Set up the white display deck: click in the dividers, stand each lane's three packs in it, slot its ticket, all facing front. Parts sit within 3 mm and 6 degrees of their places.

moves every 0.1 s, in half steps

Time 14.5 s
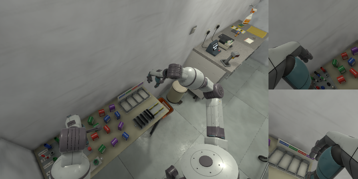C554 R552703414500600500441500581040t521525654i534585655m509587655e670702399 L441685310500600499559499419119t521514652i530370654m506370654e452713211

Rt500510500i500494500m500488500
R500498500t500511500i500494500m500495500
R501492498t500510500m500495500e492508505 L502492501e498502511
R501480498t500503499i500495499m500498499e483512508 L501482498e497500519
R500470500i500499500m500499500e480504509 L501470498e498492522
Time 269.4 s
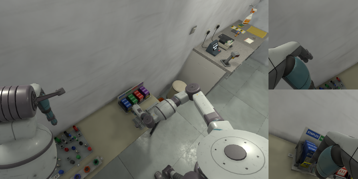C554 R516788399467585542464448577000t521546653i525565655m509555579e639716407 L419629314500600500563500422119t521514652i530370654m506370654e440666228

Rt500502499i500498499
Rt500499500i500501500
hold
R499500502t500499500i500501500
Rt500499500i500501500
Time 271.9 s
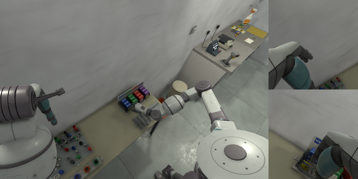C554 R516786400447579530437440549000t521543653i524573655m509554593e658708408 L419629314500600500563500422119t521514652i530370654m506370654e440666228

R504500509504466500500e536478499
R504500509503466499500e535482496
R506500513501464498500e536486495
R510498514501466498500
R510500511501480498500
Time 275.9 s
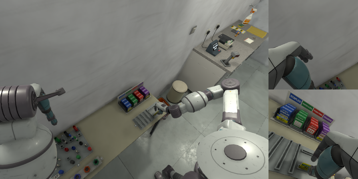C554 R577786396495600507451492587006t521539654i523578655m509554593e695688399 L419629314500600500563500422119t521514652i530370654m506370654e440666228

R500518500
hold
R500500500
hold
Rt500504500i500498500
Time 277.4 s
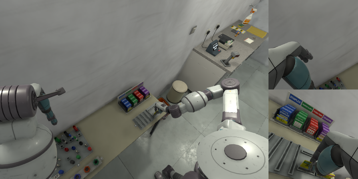C554 R575784397494599508451490587000t521549654i524569655m509554590e694687399 L419629314500600500563500422119t521514652i530370654m506370654e440666228

R436488519516500512500i502490497m500500496
R415498526520500517500m500500496e423520532
R404506529522500521500m500500496e411528532
R401506530524500522500e409534528
R402506528527500522500m500500496e410540523
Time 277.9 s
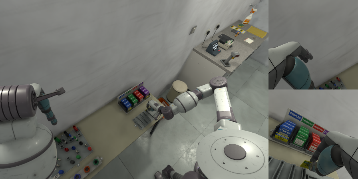C554 R553783404480595525454468583000t521550653i525569655m509555584e675693406 L419629314500600500563500422119t521514652i530370654m506370654e440666228

R405508527527500522500e407542519
R410506526526502519500m500500496e410540514
R424508523523504512500e416536509
R447506516519504503500m500501498e430524506
R473506509515506495500
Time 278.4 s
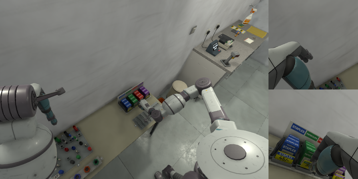C554 R533784410469585543461448576000t521550653i525569655m509555580e653702410 L419629314500600500563500422119t521514652i530370654m506370654e440666228

R491504504
hold
hold
hold
R500506496505502503500
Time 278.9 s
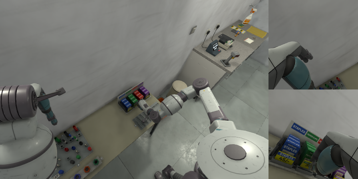C554 R531785411472584547461445574000t521550653i525569655m509556579e650703410 L419629314500600500563500422119t521514652i530370654m506370654e440666228

R502512494507506507500
R502514494
R501510498
R498508499t502510497
R498508499
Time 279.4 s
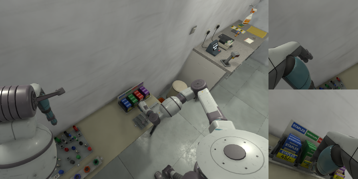C554 R531787410471581551465442573000t521550653i525569655m509556579e648707409 L419629314500600500563500422119t521514652i530370654m506370654e440666228

R497504498
R496504495499498502500
R498502496497496505500
R500504500495494508500
R503504507491492511500e530492498
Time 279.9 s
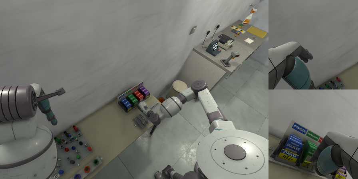C554 R531788410467581549465442573000t521550653i525569655m509556579e649707409 L419629314500600500563500422119t521514652i530370654m506370654e440666228

R505506510488492511500
R504504509
R503504507499498502500
hold
hold
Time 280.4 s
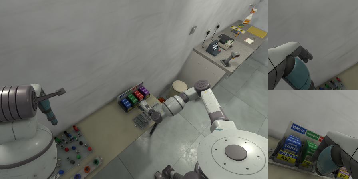C554 R531788411461581544465443575000t522550653i525569655m509556579e654706409 L419629314500600500563500422119t521514652i530370654m506370654e440666228

R499502502
hold
R500500500
hold
hold
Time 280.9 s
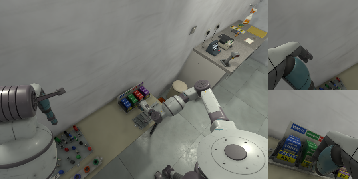C554 R531788411462581544465443575000t522550653i525569655m509556579e654706409 L419629314500600500563500422119t521514652i530370654m506370654e440666228

hold
hold
Rt502507498i501493498
Rt500502500i500498500
Rt500499500i500501500
hold
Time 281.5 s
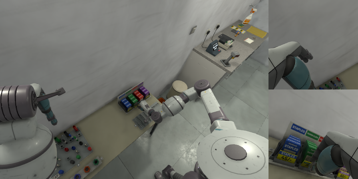C554 R531788411462581544465443575000t521549654i525570656m509556579e654706409 L419629314500600500563500422119t521514652i530370654m506370654e440666228

Rt500499499i500501499
Ri500501500
Rt500496500i499504500
Rt500494500i499505500m500499505
Rt500496500i499503500m500498509
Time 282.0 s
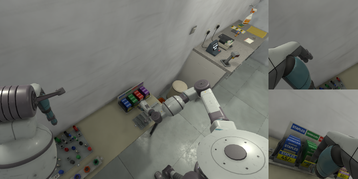C554 R531788411462581544465443575000t521545653i524573655m509555580e654706409 L419629314500600500563500422119t521514652i530370654m506370654e440666228

Ri499500500m500499506
Ri500498500
Rm500500503
hold
hold
R501498503502494501500m499501504
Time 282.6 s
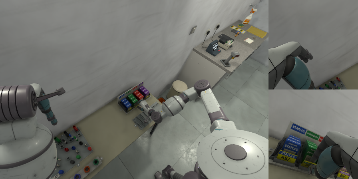C554 R531788411462581544465443575000t521543653i524573655m509554589e654706409 L419629314500600500563500422119t521514652i530370654m506370654e440666228

R501496506503486502500
R503494507503476502500
R504492505505470503500e547476497
R504492505507466504500m500500501e548476495
R504494505507466504500e549480493
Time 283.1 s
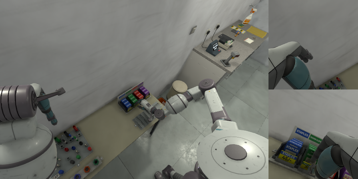C554 R531786412451578538452439563000t521543653i524573655m508555592e664702408 L419629314500600500563500422119t521514652i530370654m506370654e440666228

R505498503507466504500
R504498505507464504500
R506502506505464503500e540486492
R505500508505464503500
R504502509504466500500
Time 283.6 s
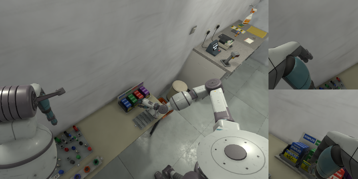C554 R531786413439575526437434542000t521543653i524573655m508555593e674699406 L419629314500600500563500422119t521514652i530370654m506370654e440666228

R504500509503466499500e539506487
R507498511501464498500e541516483
R512498515502466497500e536514485
R510500514501480498500e520508491
Re507504497
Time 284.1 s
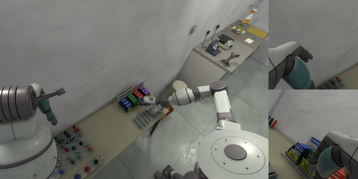C554 R533786416436576511427435521000t521543653i524573655m508555593e682701403 L419629314500600500563500422119t521514652i530370654m506370654e440666228

hold
hold
hold
hold
R501510498507500504500
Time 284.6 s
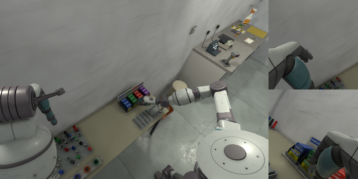C554 R533786416435575511427435521000t521543653i524573655m508555593e682701403 L419629314500600500563500422119t521514652i530370654m506370654e440666228

R499518497511500509500
R499518497507500507500
R497508501
R501502498
R503500495
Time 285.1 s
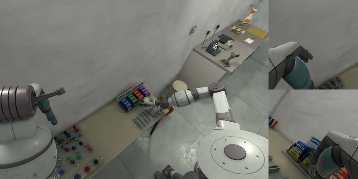C554 R533789415432572514430431518000t521543653i524573655m508555593e681704403 L419629314500600500563500422119t521514652i530370654m506370654e440666228

R503496495
R501490498
R498488503
R496488507
R497492505
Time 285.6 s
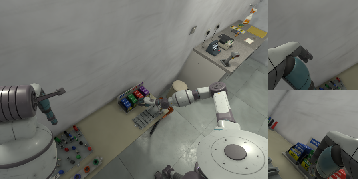C554 R533787415432572514430431518000t521543653i524573655m508555593e682703403 L419629314500600500563500422119t521514652i530370654m506370654e440666228

hold
hold
R500510500502500501500
R498516499
R498516499
